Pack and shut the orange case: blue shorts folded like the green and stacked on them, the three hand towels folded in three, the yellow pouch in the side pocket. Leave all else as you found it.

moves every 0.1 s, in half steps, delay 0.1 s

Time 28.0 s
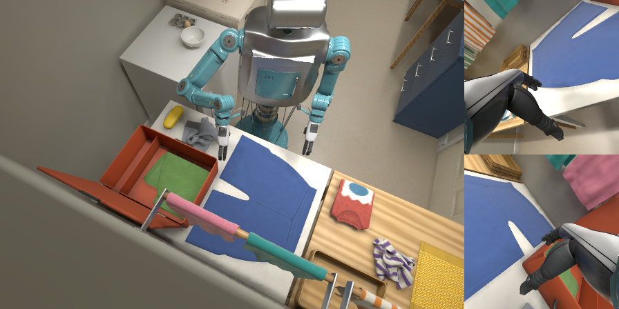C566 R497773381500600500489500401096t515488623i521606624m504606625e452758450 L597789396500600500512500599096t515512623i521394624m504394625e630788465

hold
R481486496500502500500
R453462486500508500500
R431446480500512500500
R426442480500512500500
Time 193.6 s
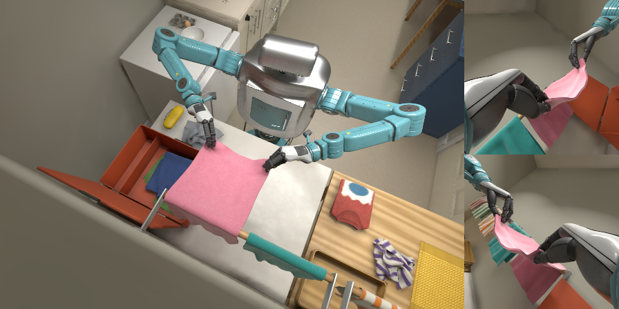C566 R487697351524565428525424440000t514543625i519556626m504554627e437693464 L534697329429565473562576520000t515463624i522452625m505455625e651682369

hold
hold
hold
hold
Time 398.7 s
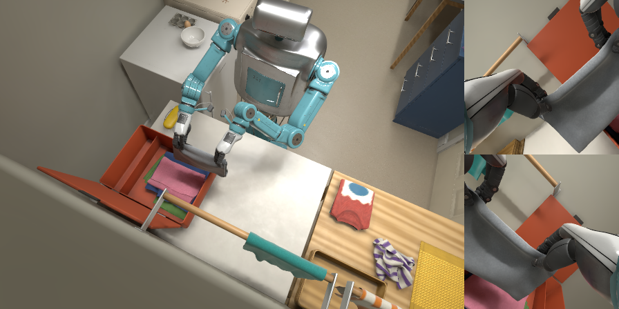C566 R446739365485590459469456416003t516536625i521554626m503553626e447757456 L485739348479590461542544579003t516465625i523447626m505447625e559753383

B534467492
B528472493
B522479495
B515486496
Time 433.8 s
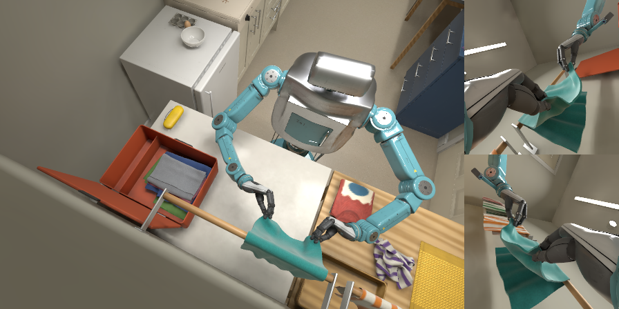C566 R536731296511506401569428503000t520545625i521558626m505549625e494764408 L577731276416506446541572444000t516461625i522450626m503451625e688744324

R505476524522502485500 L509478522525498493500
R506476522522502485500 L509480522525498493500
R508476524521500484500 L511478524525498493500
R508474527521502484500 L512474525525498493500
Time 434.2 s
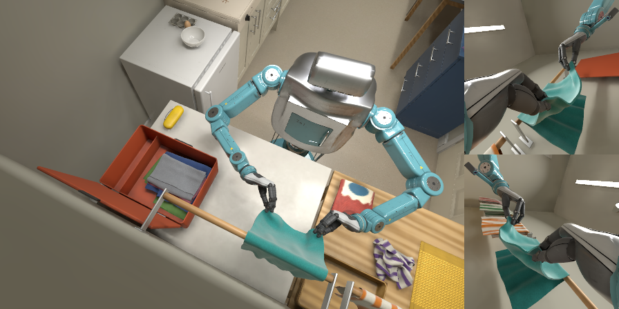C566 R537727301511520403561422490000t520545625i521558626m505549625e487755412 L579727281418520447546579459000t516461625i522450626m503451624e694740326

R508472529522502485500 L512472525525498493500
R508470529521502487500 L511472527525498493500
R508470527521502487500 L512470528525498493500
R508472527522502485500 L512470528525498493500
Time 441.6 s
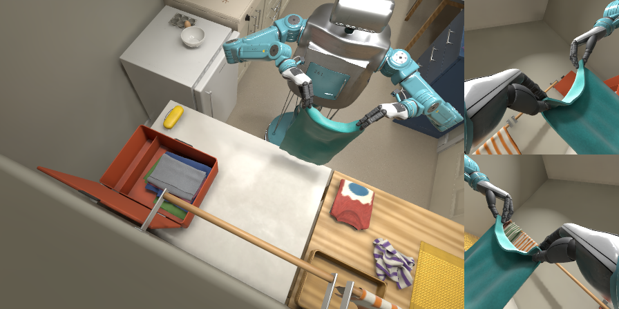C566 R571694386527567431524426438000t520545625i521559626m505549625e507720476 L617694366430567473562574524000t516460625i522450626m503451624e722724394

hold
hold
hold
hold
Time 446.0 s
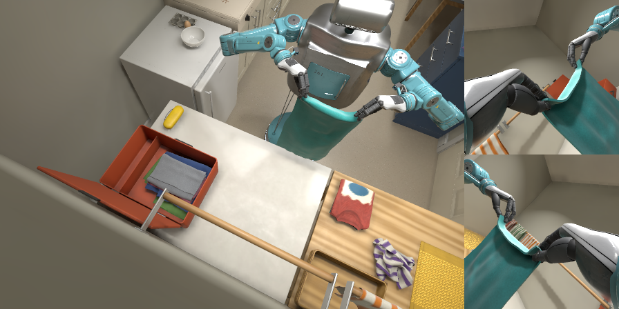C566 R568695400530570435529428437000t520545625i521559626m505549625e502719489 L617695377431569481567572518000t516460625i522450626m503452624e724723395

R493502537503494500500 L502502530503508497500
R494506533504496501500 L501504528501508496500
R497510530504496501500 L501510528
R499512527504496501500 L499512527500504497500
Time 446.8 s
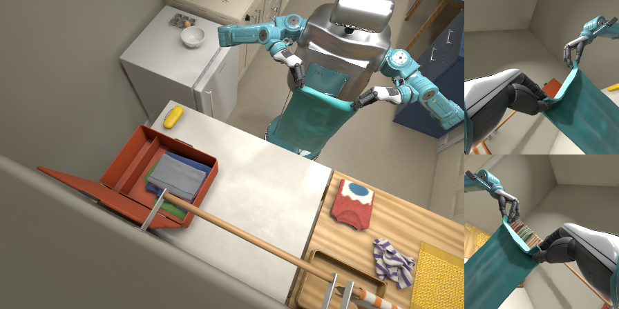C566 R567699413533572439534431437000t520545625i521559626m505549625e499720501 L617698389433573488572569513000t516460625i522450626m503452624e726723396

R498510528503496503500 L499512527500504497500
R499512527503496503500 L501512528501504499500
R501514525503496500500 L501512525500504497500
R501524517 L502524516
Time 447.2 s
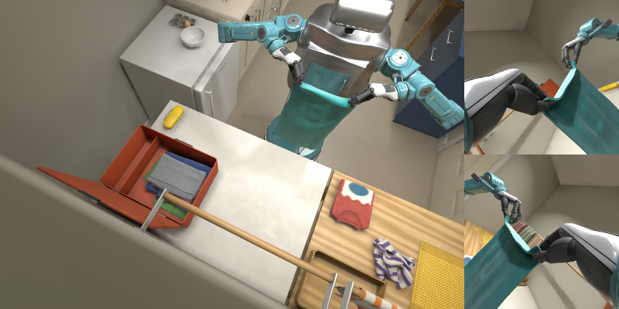C566 R567701419534574442537433436000t520545625i521559626m505549625e499720507 L617701395433574490573568511000t516460625i522450626m503452624e727723397

R499534507 L500534506
R500542500501500501500 L500542500
R499542499 L501542499
R500542500 L500542500
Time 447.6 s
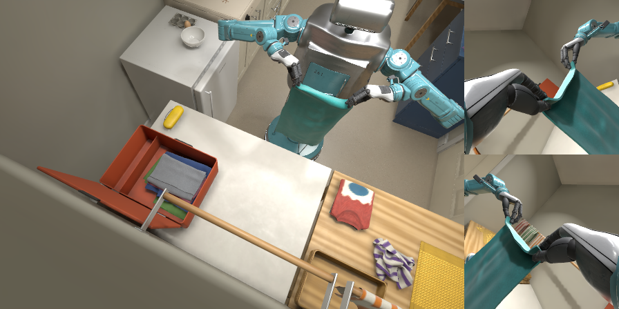C566 R567708420534574442538433436000t520545625i521559626m505549625e499722512 L617708396434574490573567511000t516460625i522450626m503452624e730725400

R500542500 L500542500
R500542500 L500542500
R499540501 L501542499
R499540501 L500542500
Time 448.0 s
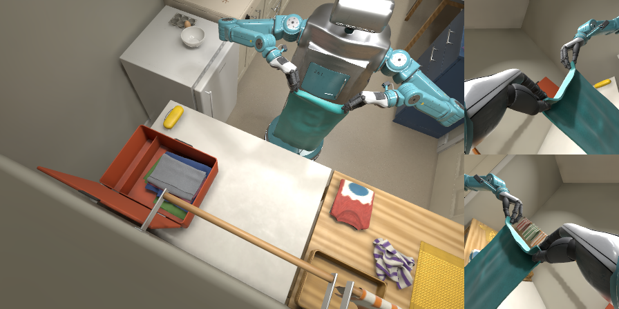C566 R567717420534574442537433436000t520545625i521559626m505549625e499724516 L617717396434574490573567511000t516460625i522450626m503452624e733728403

R500538500 L501538501
R500526500 L501524501
R500510500 L501510499501500499500
hold
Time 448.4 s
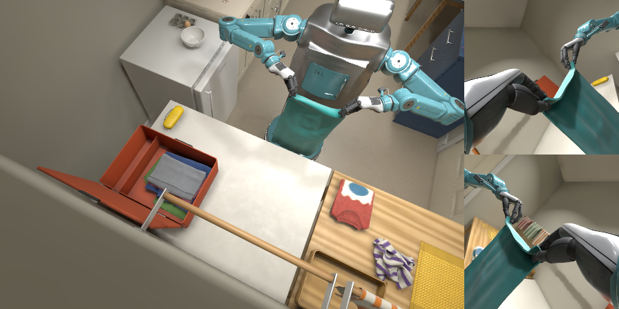C566 R567723420534574442537433436000t520545625i521559626m505549625e500725518 L617723396434574490573567511000t516460625i522450626m503452624e735729404

hold
L500498500
hold
hold
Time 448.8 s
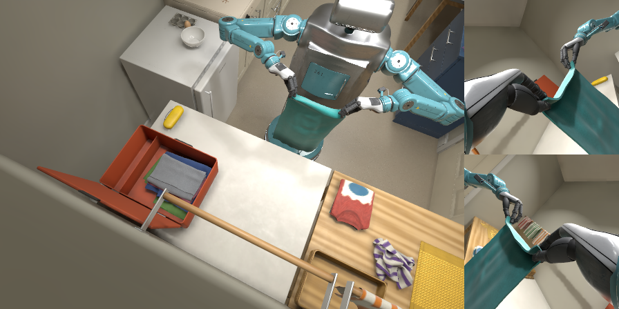C566 R567723420534574442538433436000t520545625i521559626m505549625e500725518 L617723396434575490574567511000t516460625i522450626m503452624e735729404

hold
hold
hold
hold
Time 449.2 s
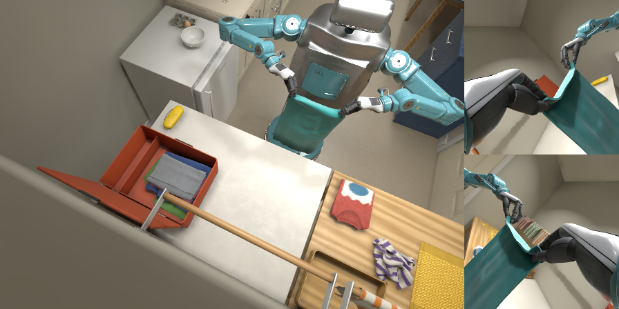C566 R567723420534574442538433436000t520545625i521559626m505549625e500725518 L617723396434575490574567511000t516460625i522450626m503452624e735729404

hold
hold
hold
hold
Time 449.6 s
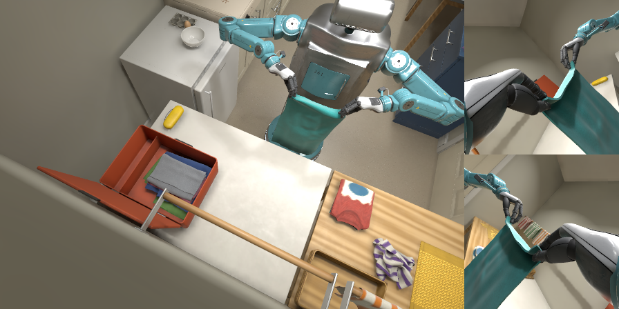C566 R567723420534574442538433436000t520545625i521559626m505549625e500725518 L617723396434575490574567511000t516460625i522450626m503452624e735729404

hold
hold
hold
hold
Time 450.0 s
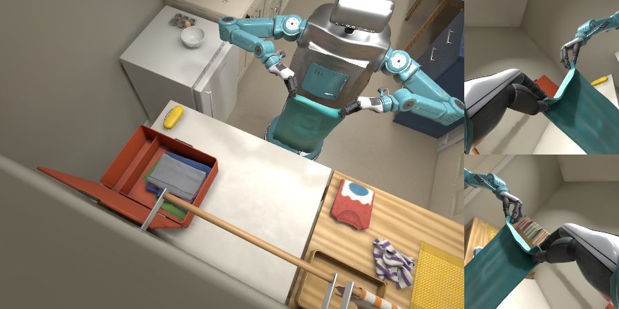C566 R567723420534574442538433436000t520545625i521559626m505549625e500725518 L617723396434575490574567511000t516460625i522450626m503452624e735729404

hold
hold
hold
hold
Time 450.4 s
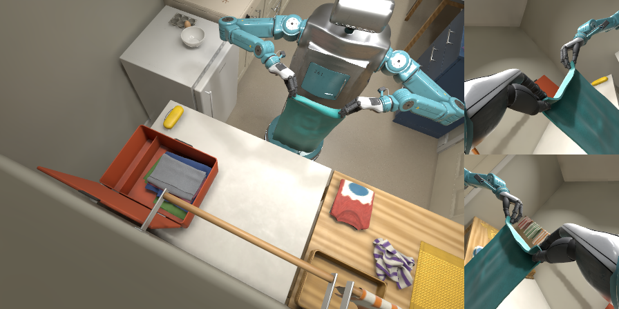C566 R567723420534574442538433436000t520545625i521559626m505549625e500725518 L617723396434575490574567511000t516460625i522450626m503452624e735729404

hold
hold
hold
hold
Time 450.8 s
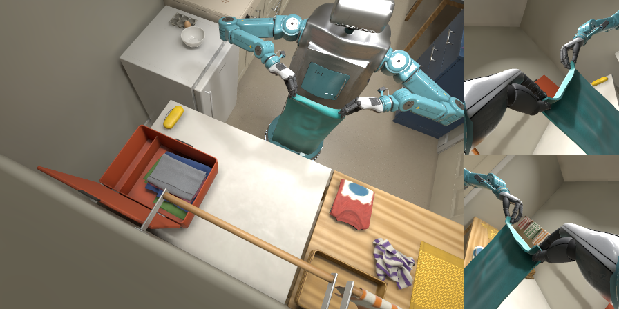C566 R567723420534574442538433436000t520545625i521559626m505549625e500725518 L617723396434575490574567511000t516460625i522450626m503452624e735729404

hold
hold
hold
hold
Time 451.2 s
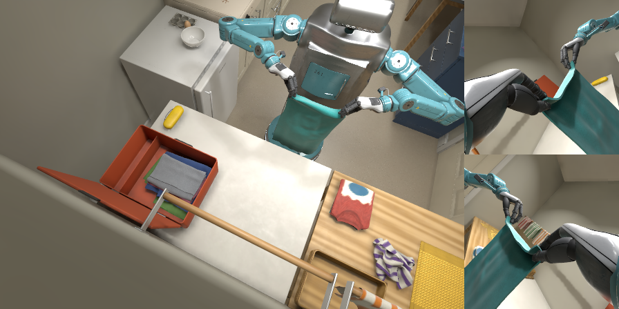C566 R567723420534574442538433436000t520545625i521559626m505549625e500725518 L617723396434575490574567511000t516460625i522450626m503452624e735729404

hold
hold
R489506482e500500489 L492508482
R480514465500502500500 L485514464500498500500e484510488
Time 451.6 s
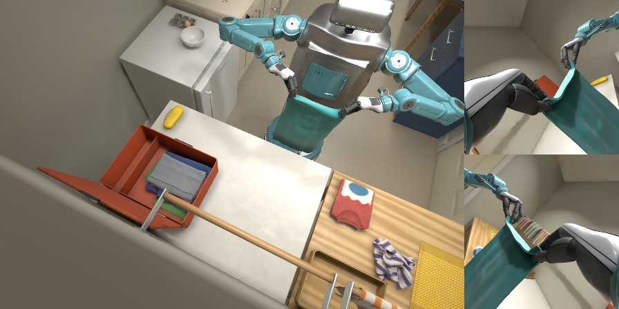C566 R567723420534574442538433436000t520545625i521559626m505549625e499725517 L617723396434575490574567511000t516460625i522450626m503452624e734729404

R477518454 L480518454e481512485
R477518457500502500500 L480516454500496500500
R477516457500504500500 L482516455
R477516457 L482516455
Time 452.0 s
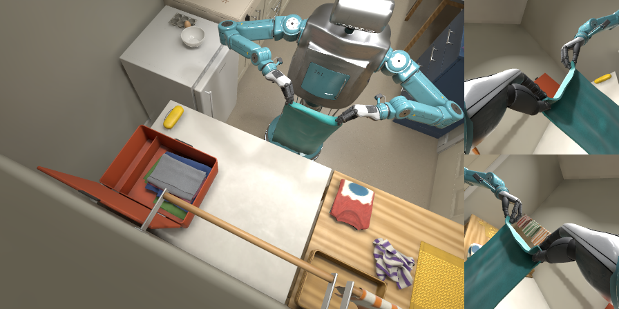C566 R563727411534574442537433435000t520545625i521559626m505549625e500729511 L613727387434575489574567512000t516460625i522450626m503452624e729733400

R476516456 L481516453500498500500
R475516457500502500500 L481518453499496501500
R476520456499504501500 L480520454
R476522456499506501500 L480522454499494499500
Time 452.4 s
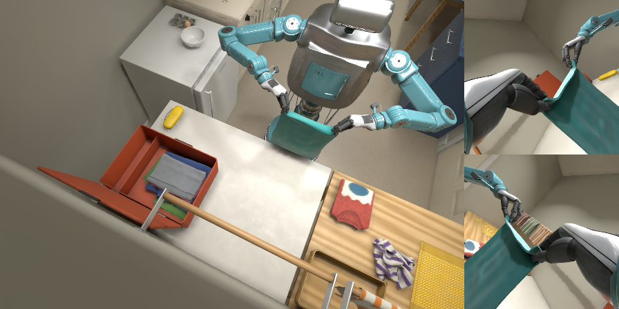C566 R558730402533574442535433435000t520545625i521559626m505549625e500732505 L609730377434574489573567513000t516460625i522449626m503452624e724736398

R476522453 L480524451
R476522453500504500500 L480524451500494500500
R476524453500506500500 L480522451i497521490
R476524453 L479524453499496499500
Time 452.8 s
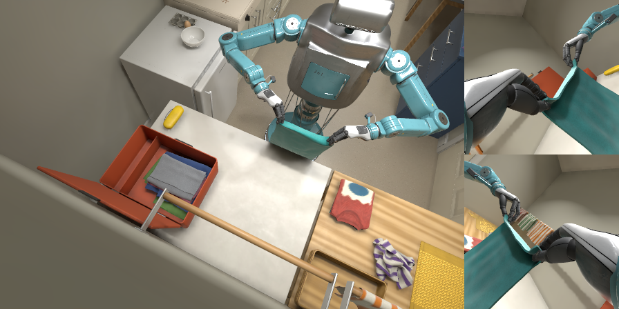C566 R553735392531574441534433434000t520545625i521559626m505549625e502735498 L604735368434574487573567516000t516460625i522449626m503452624e718739395

R474522454501504501500 L477524451499496499500
R474522454500504503500 L479524450500494500500
R476522453499506501500 L480522451500494500500
R476524453 L481522453
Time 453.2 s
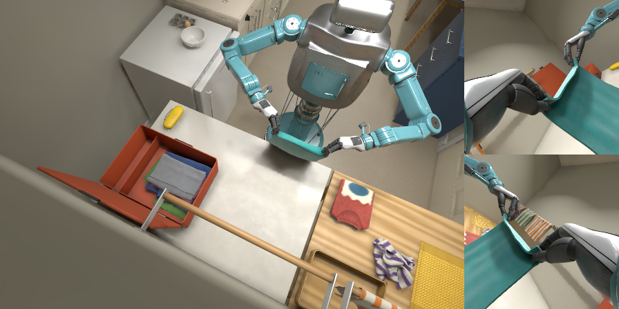C566 R549740382529575440533433433000t520545625i521559626m505549625e504738492 L599740358435575485572567518000t516460625i522449626m503452624e711742393

R476526456500504500500 L482524455
R477526460 L483528457499498501500
R479526461 L483528460
R479528461 L483528460
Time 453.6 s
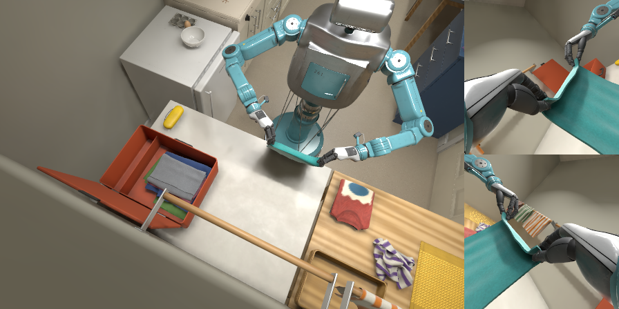C566 R544746373528574439531433432000t520545625i521559626m505549625e507742485 L595746349435574484572567518000t516460625i522449626m503452624e704745391

R479528461 L483528460
R478528463e517512470 L484530458
R479526461e520512470 L484530458
R479528461e524514465 L484528458
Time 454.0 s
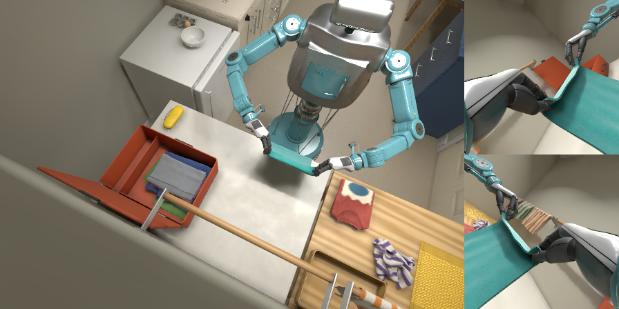C566 R540752365528574439531433432000t520545625i521559626m505549625e512745478 L591752341435574484572567518000t516460625i522449626m503452624e696748391

R479528461e527514465 L483528460
R478528463 L483526460
R481522468 L486524465
R485520475 L491520472
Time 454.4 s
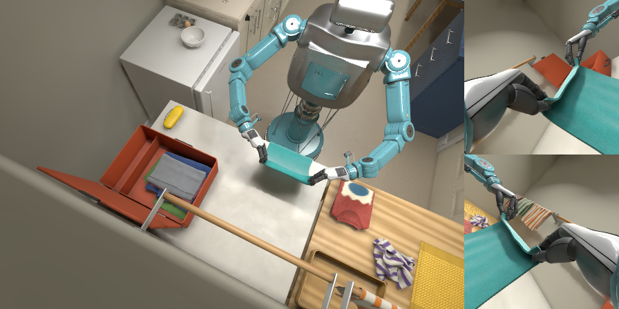C566 R537758357528574439531433432000t520545625i521559626m505549625e517748471 L587758333435574484572567518000t516460625i522449626m503452624e687750390

R488516478 L492516476
R488516478 L492516476
R485514478499500499500 L491516475
R485516478 L492516476500498500500
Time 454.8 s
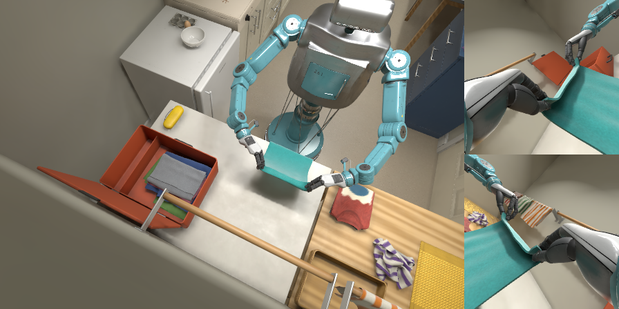C566 R534761352528574439531433432000t520545625i521559626m505549625e522748466 L585761328435574484572567518000t516460625i522449626m503452624e680750390

R485516478 L492516476
R488516478499502501500 L492516476
R488516478 L491516475
R485516478 L491516475499500501500
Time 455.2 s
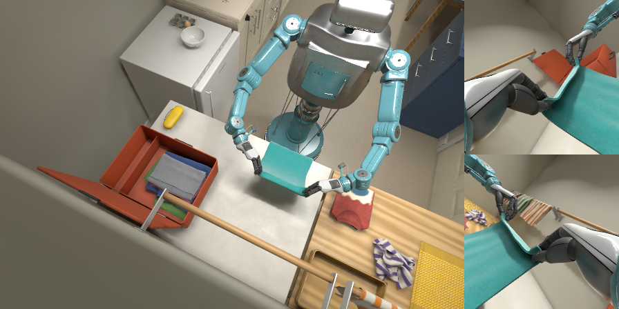C566 R532765347529573438531432433000t520545625i521559626m505549625e527747459 L583765323435574484572567518000t516460625i522449626m503452624e673748390

R485516478 L491516475
R488514481 L492518479
R493508488 L495510487
R497504494500500500500
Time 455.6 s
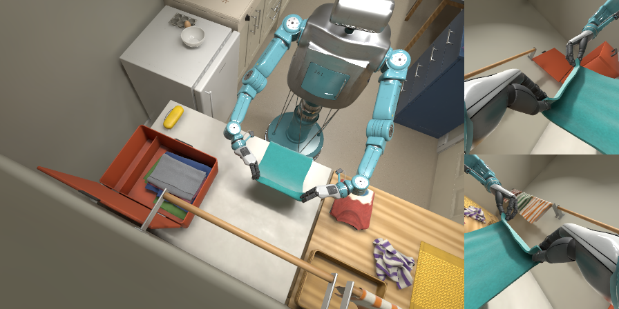C566 R530768343529573438531432433000t520545625i521559626m505549625e533743452 L581768319434573484571568518000t516460625i522449626m503452624e664744390

hold
hold
hold
hold
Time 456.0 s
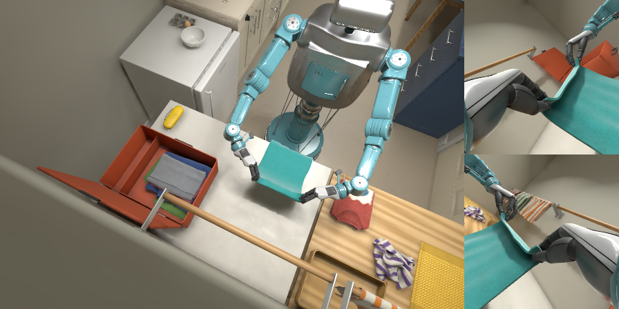C566 R530769343529573438531432433000t520545625i521559626m505549625e533742452 L581769319434573483571568518000t516460625i522449626m503452624e664743390

hold
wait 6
R497492500 L501494496
R496486499 L500488494
R497484497 L498482496
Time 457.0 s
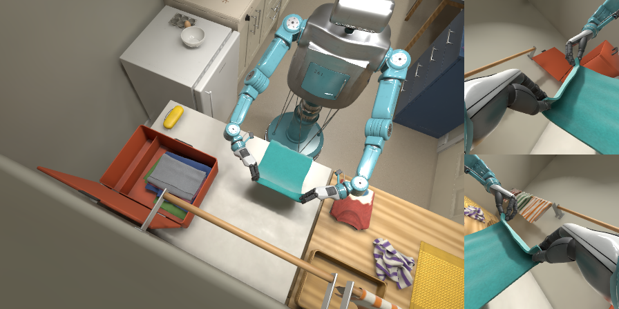C566 R530767342529573438531432433000t520545625i521559626m505549625e533741452 L580767318434573483571568518000t516460625i522449626m503452624e663742390

R497486497 L501484496
R499490499
hold
hold
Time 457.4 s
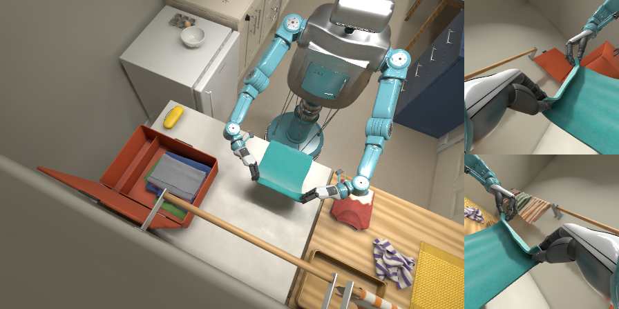C566 R530765342528573438531432433000t520545625i521559626m505549625e533741451 L580766318434573483571568518000t516460625i522449626m503452624e663741389

hold
hold
hold
hold
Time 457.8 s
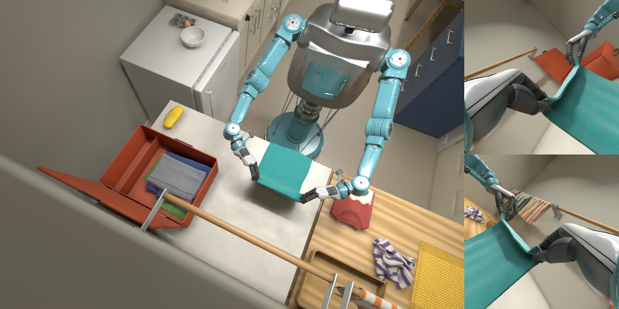C566 R530765342528573438531432433000t520545625i521559626m505549625e533741451 L580766318434573483571568518000t516460625i522449626m503452624e663741389

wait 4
R499514501499504499500 L501514499499496501500
R499528501496508499500 L501528501499492504500
R497538503496510499500 L500536503499490504500
R497536503496508499500 L501534501499490504500
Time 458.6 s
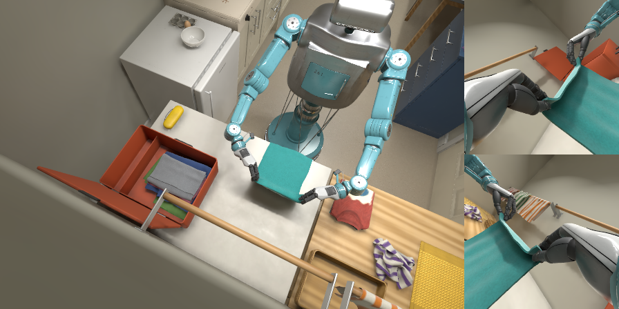C566 R529770342526572436527430434000t520545625i521559626m505549625e533745453 L580770318433572480569570520000t516460625i522449626m503452624e664746391

R499536501494508497500 L500536503499492504500
R499536501494508497500 L500536503499492504500
R502536504 L500536503499494504500
R502534507499504499500 L502534504
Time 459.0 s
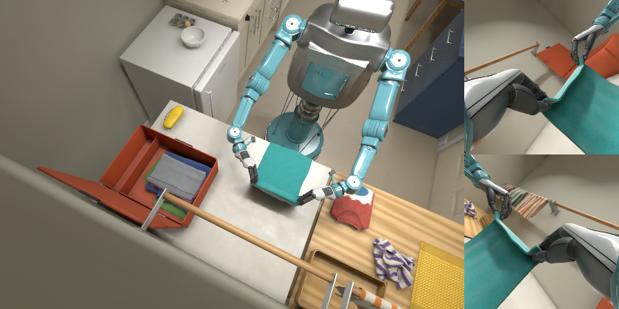C566 R529777343525569432523428435000t520545625i521559626m505549625e535750454 L580777319432569476565572523000t516460625i522449626m503452624e664752394

R502534507 L503534506499498501500
R502534507 L504534507
R503532506497502500500 L506534505500498500500
R503534506 L504532507
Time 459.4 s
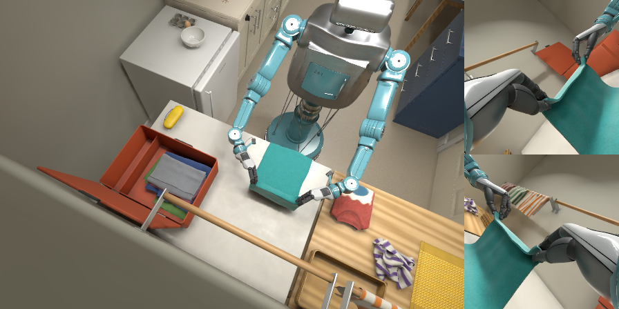C566 R530784344524568431522427435000t520545625i521559626m505549625e537753455 L581784320432569475565573523000t516460625i522449626m503452624e663754395

R503532511500500500500 L506530511
R506524517 L508526515500502500500
R508522521501498501500 L511522518
R509522522501496501500 L511522521501504499500
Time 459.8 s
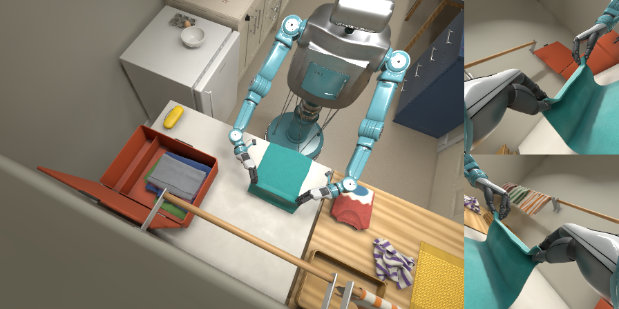C566 R531790347524568431523427435000t520545625i521559626m505549625e538757458 L582790323432569475565573523000t516460625i522449626m503452624e665758398

R509522520503496500500 L511522521e524520506
R509522520e489518523 L511522518501502499500e524518506
R509520525501498501500 L514522524500502497500
R512520531503496503500 L515520528500504497500
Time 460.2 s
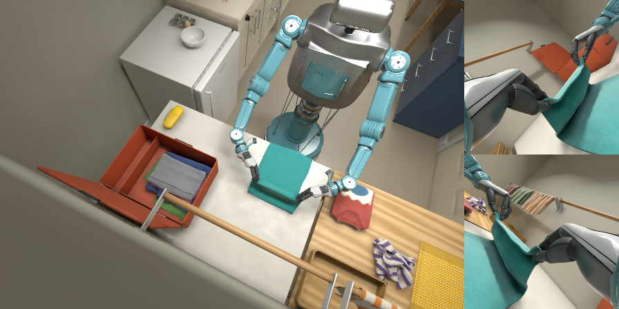C566 R534794351525570433524428435000t520545625i521559626m505549625e536762463 L584794327432570477566572522000t516460625i522449626m503452624e670763400

R515520533 L517520532500504497500
R515520533503496500500 L517520532501504499500
R515520533504496501500 L515520533503504497500
R514520532 L517518532
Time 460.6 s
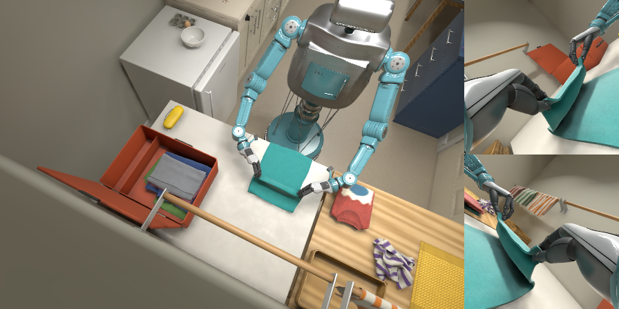C566 R537799358526571435527430434000t520545625i521559626m505549625e534767471 L587799334433571480568570521000t516460625i522449626m503452624e677768403

R512520531503498500500 L517520529500502497500
R511522529 L514522526
R511522527501500501500 L512522525500500497500
R511524527 L512522525
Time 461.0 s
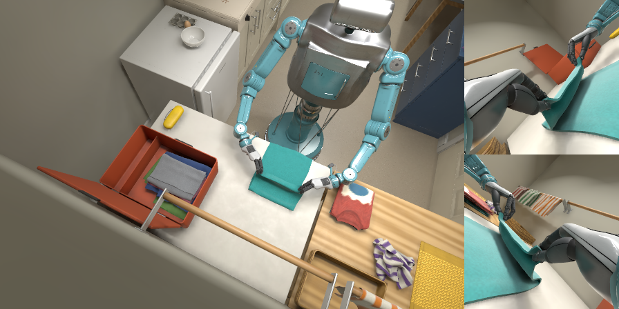C566 R540803364526572436528431433000t520545625i521559626m505549625e533771477 L590803340434573480570569521000t516460625i522449626m503452624e682772407

R511522527 L515522525501500499500
R511520524 L514520524
R506512514503500500500 L509514514
hold
